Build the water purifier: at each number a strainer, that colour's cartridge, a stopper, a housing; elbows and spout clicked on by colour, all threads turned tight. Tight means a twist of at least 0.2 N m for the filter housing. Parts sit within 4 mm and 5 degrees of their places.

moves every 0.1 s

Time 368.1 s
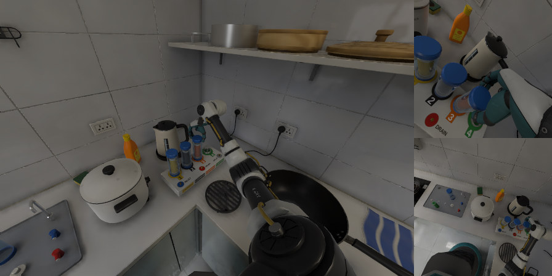C536 R491616411502600499412502548058t515510624i524583625m506583625r490540566l478539560e537597331 E455534

R501497499500455502500
R500497498500469501500
hold
R500498497500496500500
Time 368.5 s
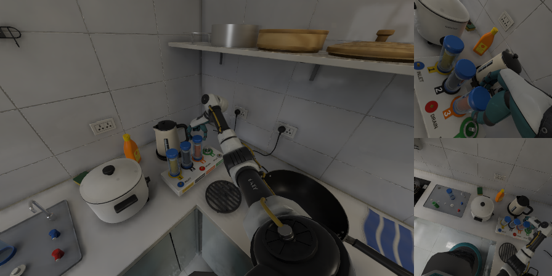C536 R491616411500600499401501514058t515510624i524583625m506583625r490540566l478539560e531588336 E455534

R501498498
hold
hold
R499498498500494500500t500506500i500495500m500495500
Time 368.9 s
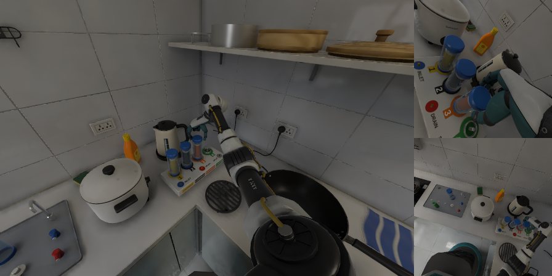C536 R491616411500600499401500514058t515510624i524583625m506583625r490540566l478539560e531588336 E455534

R500498498500487500500
R500498498500483500500i500495500m500499500
R501498499501482500500i500499500m500498499
R501498498501483500500t500510499i499495500m500494499r500501498l501500498
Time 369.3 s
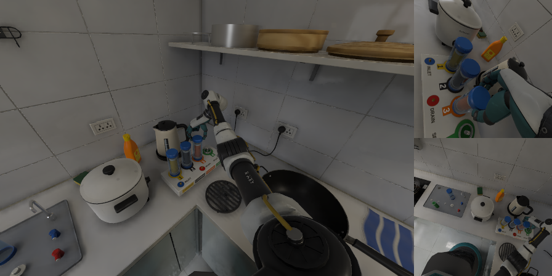C536 R491616412500600499400500492053t516514624i524581626m506581625r490540566l478539560e525580339 E455534

R500498497500487500500t500518498i499491499m500490498r500500497
Rt500520497i499489499m500490498l501501497
Rt499520497i499488499m500489498r500500497
R501498497501502500500r500500497l501500497
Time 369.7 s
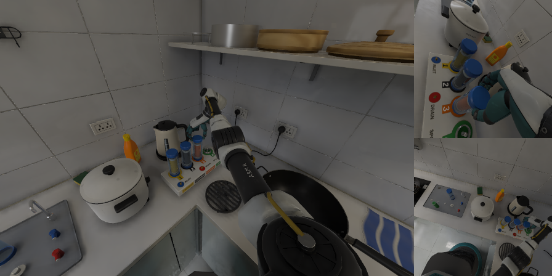C536 R491616412500600499401500484050t516515624i524580626m506580625r490540562l479540557e519569340 E455534

R501498497501508500500r500500497l500500498
R501498497500513499500t499521496r500500497l500500498
R501498497500516499500t500521496r500500497l500500498
R500498497500521500500
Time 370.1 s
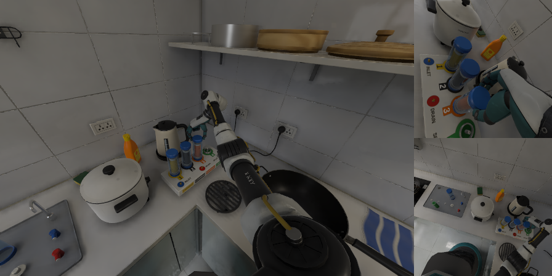C536 R491616411501600499400501500050t514515624i524580626m506580625r490540559l479540554e525580338 E455534

R500498497501529500500t502521496r500501498l500501498
R500498497501536500500
R500498497500541500500
R500498497500547500500r499501499l500501498
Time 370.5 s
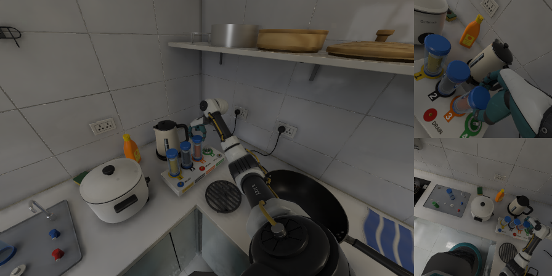C536 R491616411500600499411501546050t514515624i524580626m506580625r490541558l478541552e536594333 E455534

R500498498500551500500
R499498498500554500500
R499498498500555500500t503520496i498489498r500501499
R500498498500556499500
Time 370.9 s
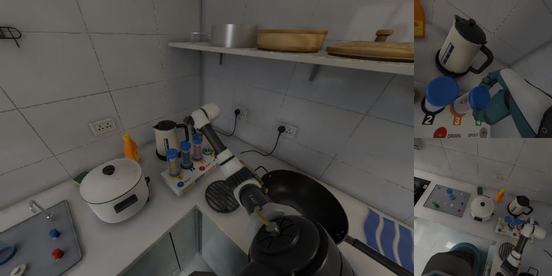C536 R491616411500600499462500593050t514515624i524580626m506580625r490542556l478541551e535604327 E455534

R500498498500556499500
R500498499500555499500
R500498498500555499500
R500498498500555499500
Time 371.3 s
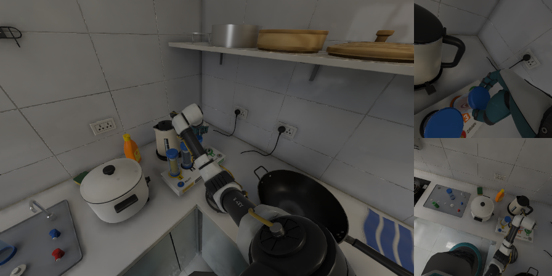C536 R491616411500600500533501594050t515515624i524579625m506579625r490542556l478541551e516606324 E455534

R500497498500550499500
R500497498500540499500
R501497498500532499500
R501497498500530500500
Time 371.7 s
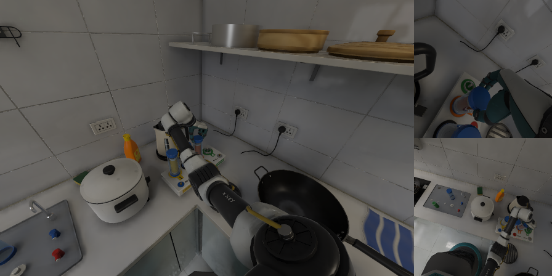C536 R491616411500600499576500565050t513515624i524579625m506580625r490542556l478541551e503598325 E455534

R501497498500529500500
R501497498500526500500t506521497r500501499
R501497497500522499500
R501497497500518500500t509521497
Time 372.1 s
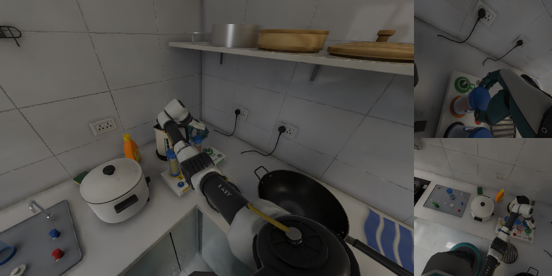C536 R491616411501600500592500539049t509515624i525578625m507580625r490543556l478541551e496588327 E455534

R501497497500513500500
Rt513522497
Rt515522497
R501498498500502500500
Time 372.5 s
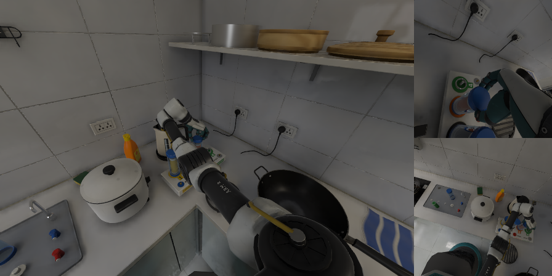C536 R491616411501600499595500532049t509515624i525579625m507579625r490543556l478541551e495584329 E455534

hold
Rt515522496i497490499
Rt512517498i497492499m499493498
R501497498t504506500i499497500m500498500
R501496499t500499500i500501500m500501500
R501495499t500497500i501503500m500503500
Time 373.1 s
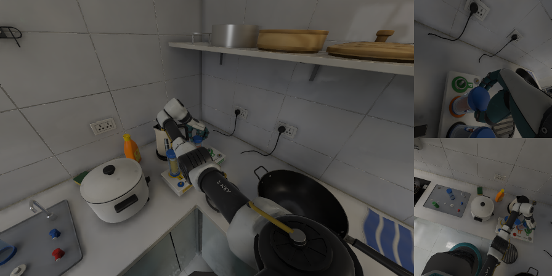C536 R491616411501600499595500531051t509513624i525579625m507579626r490543556l478541551e494583329 E455534

R500494498500500500500t501496500i501505500m500505500
R501490497500494500500m500504500
R502486497500487500500i500502500m500502500
R503480497500479500500t502499500i499500500r500499502l500499501
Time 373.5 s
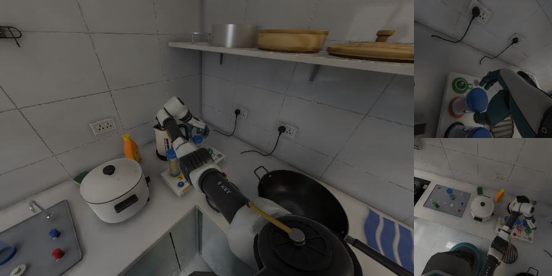C536 R492613411501600499593500538059t510510624i525584625m507584626r490543556l478541551e496585328 E455534

R504476498500474500500t504500500r500498506l501498505
R504474498500471500500t504500500r500498505l500499504
R504474498500470500500t503501500i499500500r500497505l501499506
R503473498500470500500r500498504
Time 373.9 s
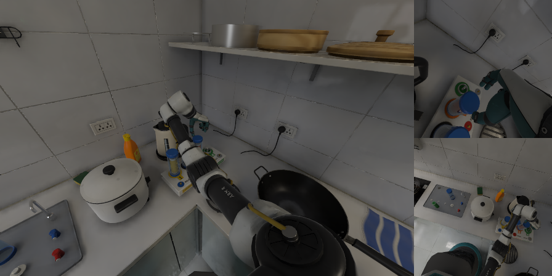C536 R493604411501600500573500568059t514510624i524583625m507584625r490541561l478540555e502593328 E455534

R503473498500470500500t501500500l501499504
R503473498500471501500r500500502l500500502
R504474498500471501500r500501502l500500502
R504473498500470500500t501500500
